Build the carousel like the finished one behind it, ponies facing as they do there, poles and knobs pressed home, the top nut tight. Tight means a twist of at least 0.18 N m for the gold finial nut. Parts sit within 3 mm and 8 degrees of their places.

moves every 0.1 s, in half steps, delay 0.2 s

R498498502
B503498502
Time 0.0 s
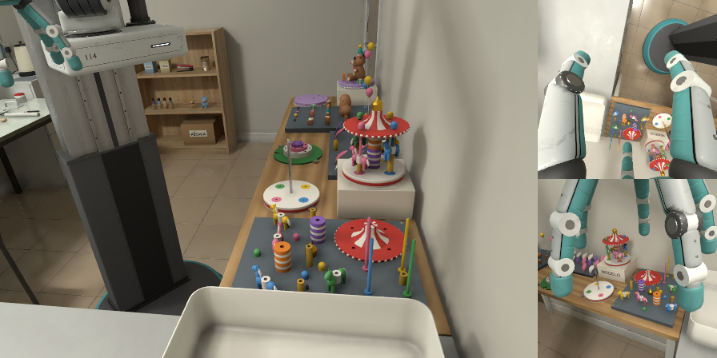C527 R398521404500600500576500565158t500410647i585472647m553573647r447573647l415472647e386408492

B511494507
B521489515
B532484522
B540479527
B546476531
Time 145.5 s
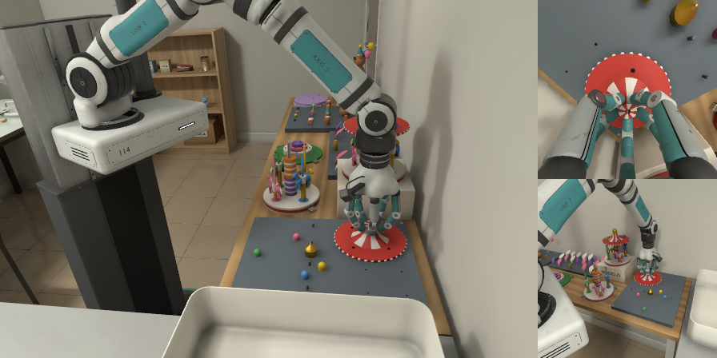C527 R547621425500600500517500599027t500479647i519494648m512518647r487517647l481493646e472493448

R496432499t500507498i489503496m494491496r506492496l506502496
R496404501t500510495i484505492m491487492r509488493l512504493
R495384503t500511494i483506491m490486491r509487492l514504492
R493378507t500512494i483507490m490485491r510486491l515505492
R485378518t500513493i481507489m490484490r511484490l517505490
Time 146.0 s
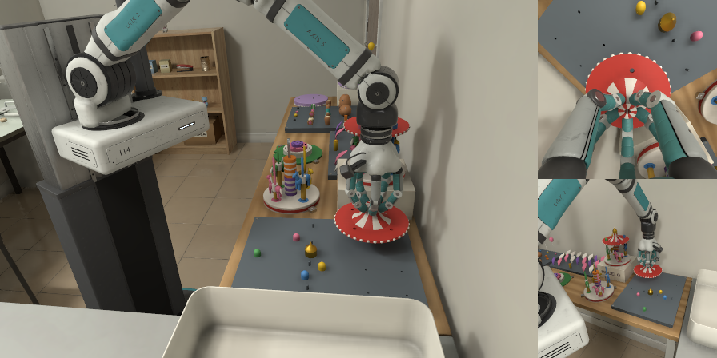C527 R547602425501600500517500599023t500480646i518494647m511516647r488516646l482494646e465483451

R475384531
R464392547
R457400558l516506491
R449408567
R444418574
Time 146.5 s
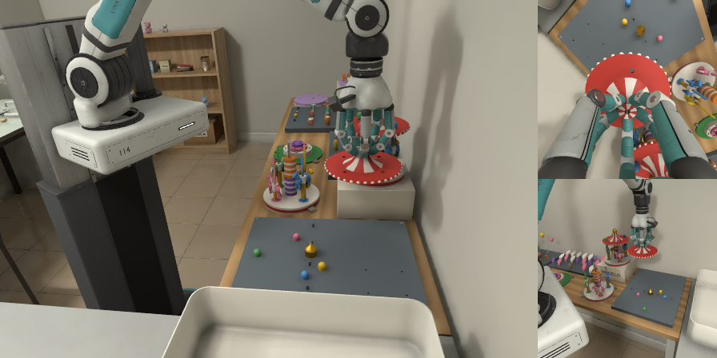C527 R540572435501600500517500599023t500481646i517494647m511516647r488516646l482494646e450467458

R438434584
R433456591
R431486595
R431516595
R436544589
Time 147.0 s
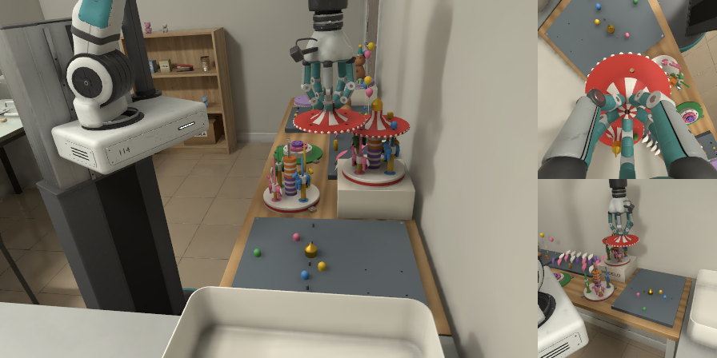C527 R524558458501600500517500599023t500481646i517494647m511516647r488516646l482494646e430456468

R439560582
R444566574
R449562567502502500500
R462546551r510484489l515505491
R475528531
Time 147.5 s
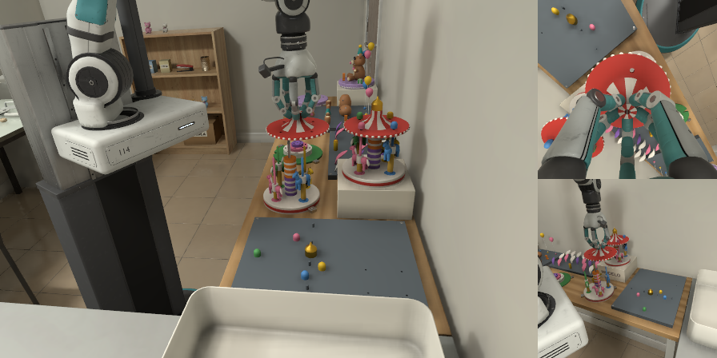C527 R509574479500600500517500599023t500481646i517494647m511516647r488516646l482494646e424454473

R488512514
hold
hold
hold
R497504495
R495512495
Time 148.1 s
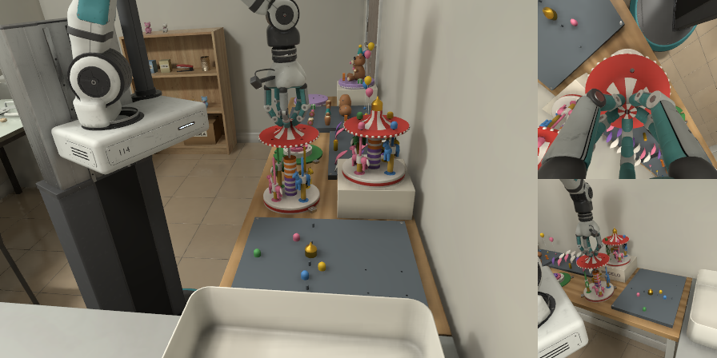C527 R506578484500600500518500598023t500481646i517494647m510516647r488516646l482494646e424454474

R497516495498500502500
R498514498
R498506500500500500500t499513493i481507488m491484490r509484490l514506492
hold
hold
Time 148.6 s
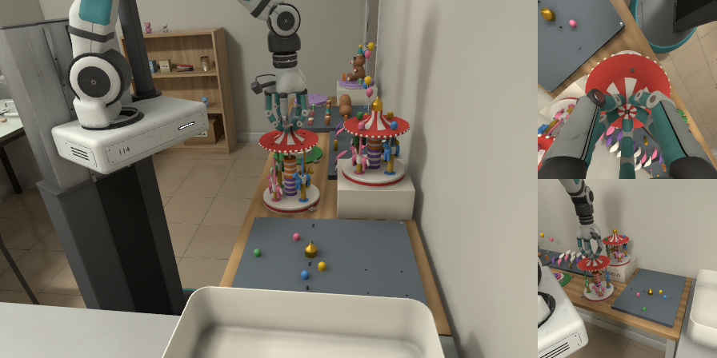C527 R506581483499600499517501598023t500481646i517494647m510516647r488516646l482494646e427455474

R498512498
R498528500
R498544500
R498548500t499510495i485505492m494487493r507487493l511504494
R496540497t500503499i495502498m498496498r502496498l504501499
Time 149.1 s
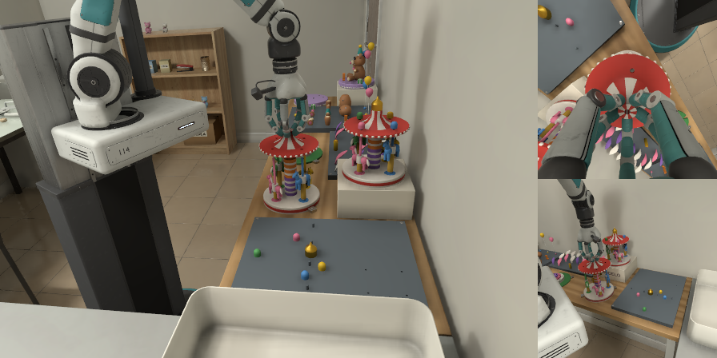C527 R506587483500600500518500598023t500481646i517494647m510516647r488516646l482494646e430456474

R496524497t500499500i501500500m500501500r500501500l499500500
R498508500
R498500500t500499499m500500499r500500499
Ri500500499m501500499r499500499l499500499
Rt500497500i502499500m502502500r498502500l497499500
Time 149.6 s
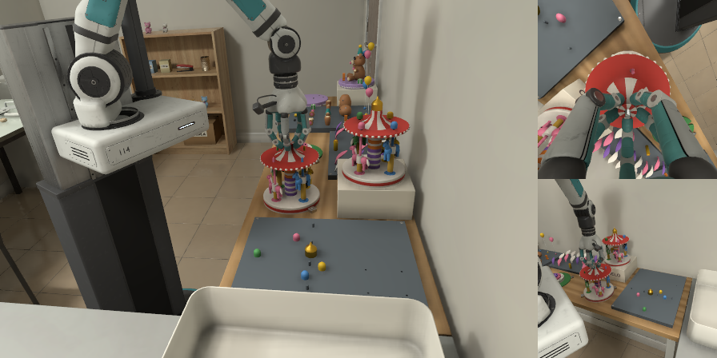C527 R506593483500600500518500598027t500478646i519493647m511518647r487518646l480494646e435458475

Rt500496500i504499500m503503500r497503500l496499500
Rt500497500i504499500
R498496500i504499500r499501500
R498484500r500501500
R497470495m501500500
R497448481
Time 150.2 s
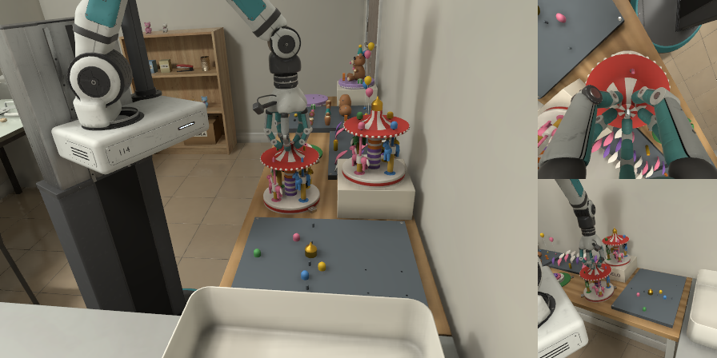C527 R506592483500600500518500598034t500475646i524492647m514521647r485520646l477493646e434457475

R498440459500498500500t500501501i497501500m499498500r501499501l501500501
R499470429500494500500t500504501i495502500m497496500r503496501l504501501
R499512405500492500500r503496500l504501500
R498546398500492500500t500503499i495502498m497496498r503496498l505501498
R499558401500492500500t500507497i490503496m494492496r506492496l509503496
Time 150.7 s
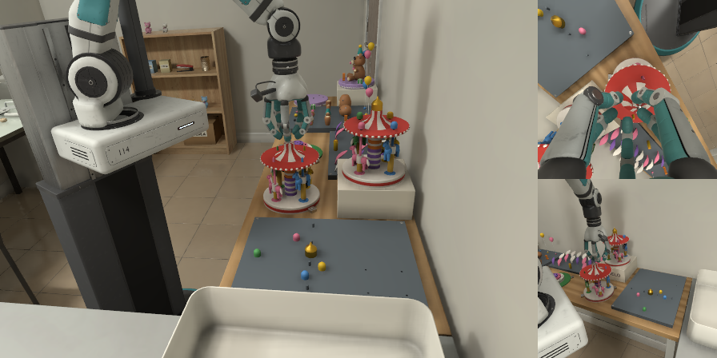C527 R506583472500600500515500599030t500477647i522493647m513519647r486519647l478493647e428455472

R498568407498492500500t500501500i500500499m500499500r500499500l501500500
R498574411498492500500i502499501m501501501r499501501
R497578417498492500500
R498580421498492500500
R499576427498494498500
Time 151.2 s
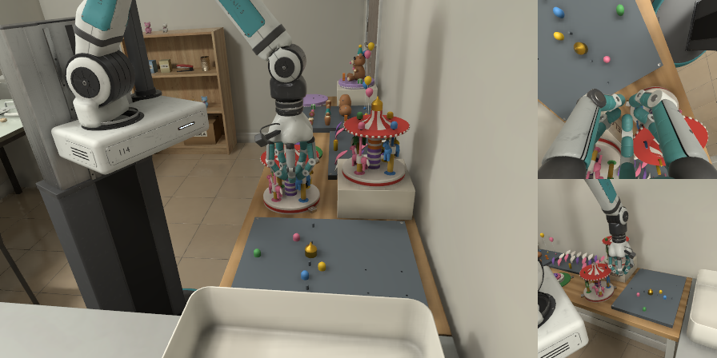C527 R506603445499600500507500600023t500480647i519494646m511516646r488516646l482494646e442462460

R498568435500496498500
R497548453500496500500
R496530471
R498512486
R497502495498500498500
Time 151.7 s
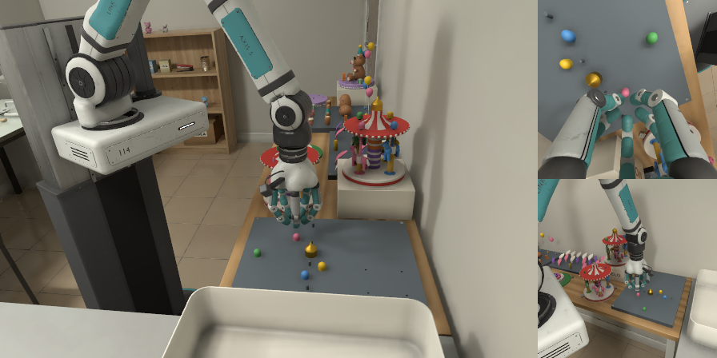C527 R506618431499600501502499600024t500480647i519494647m512516646r488516646l481494646e452471451

hold
hold
R498510502
R497524504
R498532502
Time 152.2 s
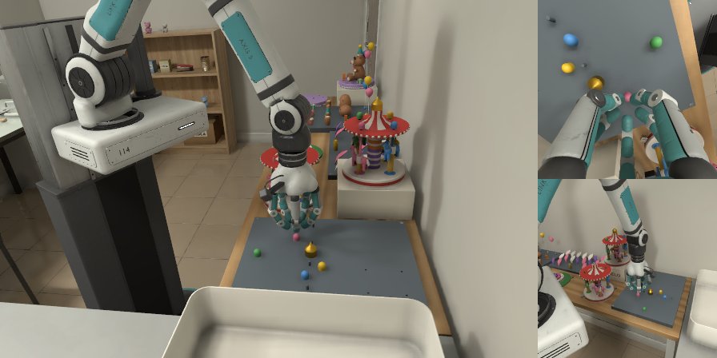C527 R506620430500600500502500600024t500480647i519494647m512516646r488516646l481494646e454472450

R498534500t500502500i499501500m499499500r501499500l501501500
R498528500t500505500i496502500m497497500r503496500l504502500
R496520501t500505500i495502500
Rt500505500m497496500r503496500l505501500
R496502499t500505500i495501500m498496500r503496500l505501500
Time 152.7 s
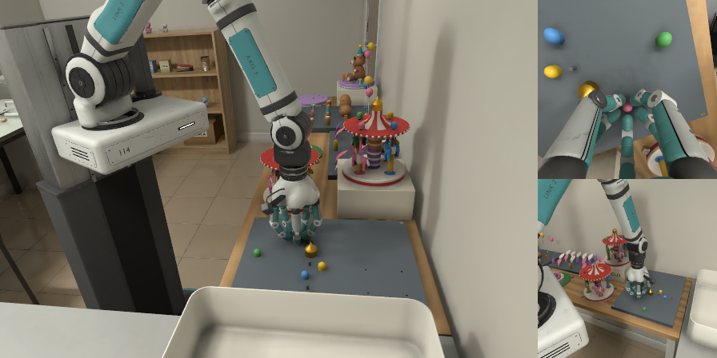C527 R506628430500600500502500600018t500484647i517495647m510514646r490514647l484495647e459477448

Rt500505500i495501500m498496500r503496500l505501500
R498500500t500500499i495501500m500499500r501500500l505502500
R498498500t500503498i496501498m498496498r503496498l504501498
R498486500t500507496i492503495m495493495r505492495l508503495
R497468504t500510495i488504492m492489492r508488492l512504492
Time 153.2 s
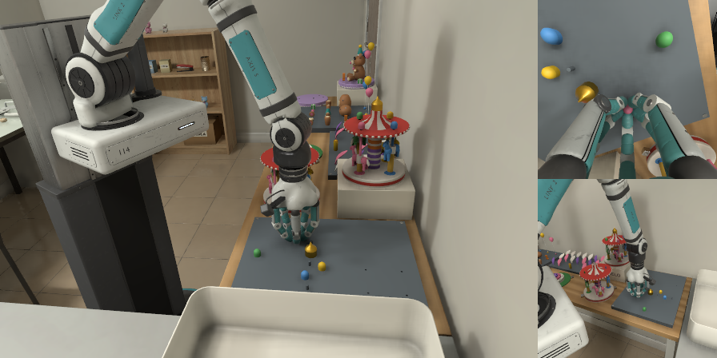C527 R506628430500600500502500600014t500486647i513496648m509512647r491512648l487496648e459477448

R493440521500496500500i488504492m492489492l512504492
R488418541500492500500r508489492
R485404554500488500500
R482402564500486500500m493490493
R481406572500484500500
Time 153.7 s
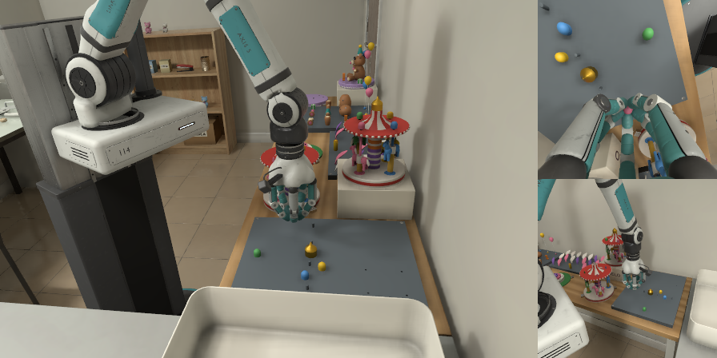C527 R504612437500600500497500600011t500488647i513496647m508512646r492511647l488496646e448466456

R480412580502482500500
R478430592502480500500
R474452601502478502500
R474480603500476502500
R475502597502478500500
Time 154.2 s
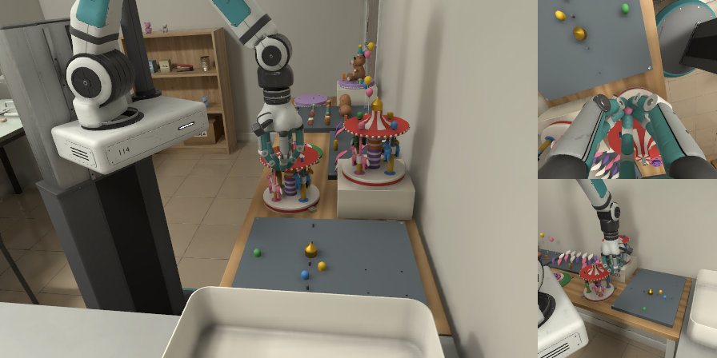C527 R499592460500600499480501598011t500488647i513496646m508512646r492511647l488496646e429455468

R481514568502484500500
R490516537502492500500
R496510514
R497504504
hold
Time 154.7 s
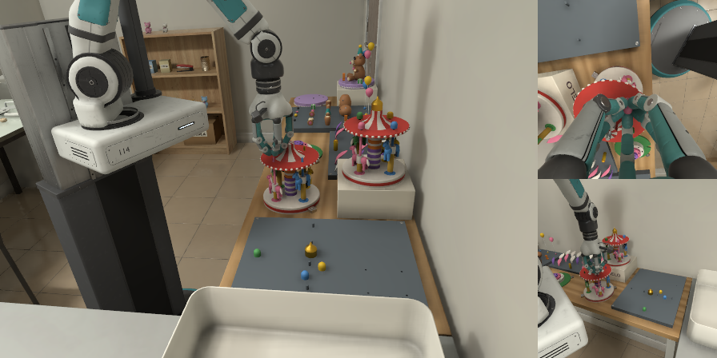C527 R496594476500600500468500595011t500488647i513496646m508512646r492511647l488496646e428455472

hold
R498506498
R499514496
R499518496500498500500
R498516498
hold
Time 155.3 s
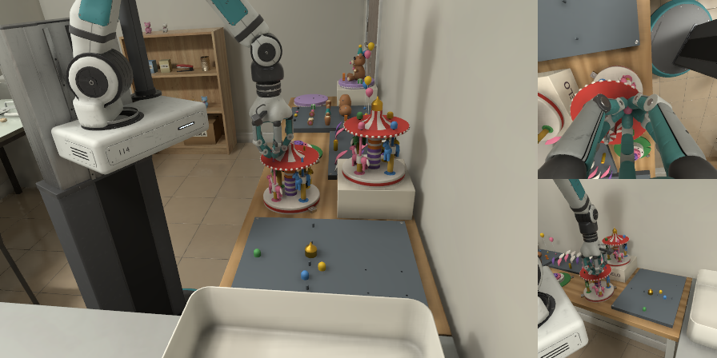C527 R496596476500600500468500595011t500488647i513496646m508511646r492511647l488496646e430456472

hold
hold
R498506500t500512493i483506489m490486490r510486489l515505490
R498510500t500523484i469510475m482474476r519474475l529509476
R498518500t500533472i458514456m475464457r526465456l541513457
R498524500t500534470i457514452m474463453r527464453l542514454
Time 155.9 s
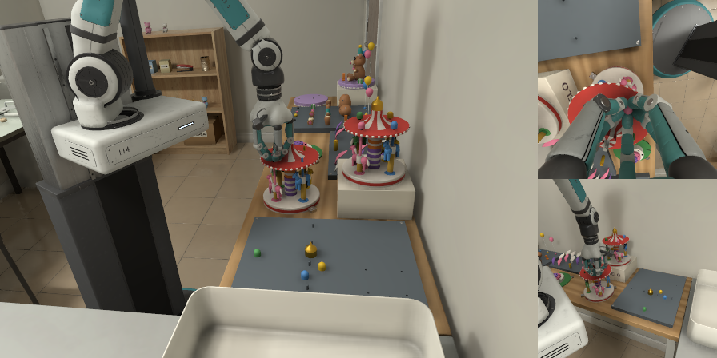C527 R496598476500600500468500595010t500488646i513496646m508511646r492511646l488496646e431456472

R496522499i458514454m474463454
R496522499r526464454
hold
hold
R496506499t500529477i462513463m476466463r523467463l537512464
R496492499t500524482i467511471m479471471r520471471l532510472
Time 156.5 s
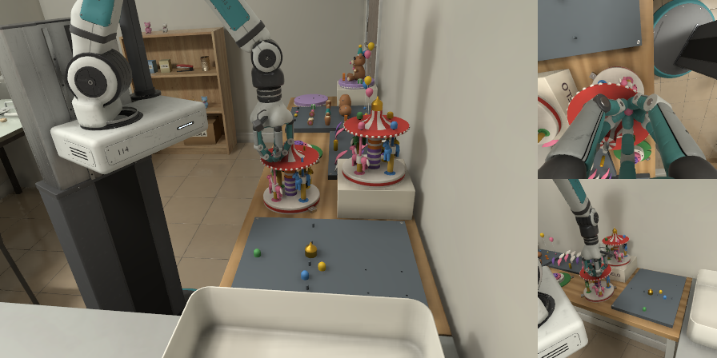C527 R496598476500600500468500595009t500489645i512496645m508511645r493510645l490497645e432457472

R498492500t500520486i472510478m482475478r517475478l527508479
R498492500t500518488i475509481m485478481r516478481l524508481
Rt500517490i477508484m486480484r514480484l522507484
Rt500516491i479507485m487481485r513482485l520507485
Rt500512493i484505490m490486490r510486490l515505490
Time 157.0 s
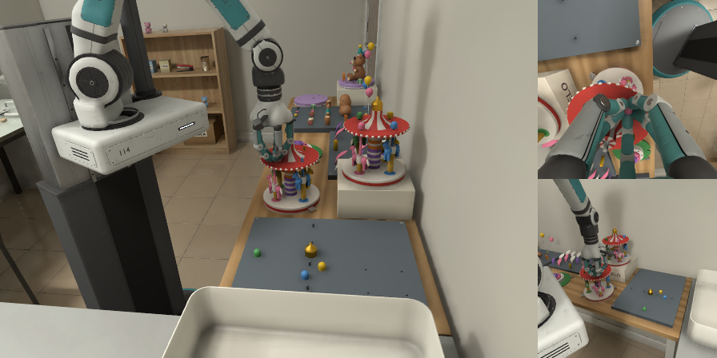C527 R496598476500600500468500595010t500488646i512496646m508511646r493510646l489496645e431456472

R498496500t500504498i494502497m496495497r504495497l506502497
R498498500t500500499i500500499m500500499r500500499l500500499
Ri500500499m500500499r500500499l500500499
Rt500500499i500500499m500500499r500500499l500500499
Rt500500499i500500499m500500499r500500499l500500499
R498496500t500497500i502499500m501502500r499502500l498499500
R496484497t500497500m502503500r498503500l497499500
R495468493500502500500t500497500i502499500
R490452470500506500500i501500500m501501500
R487444443500510500500t500498500i502500500l497499500
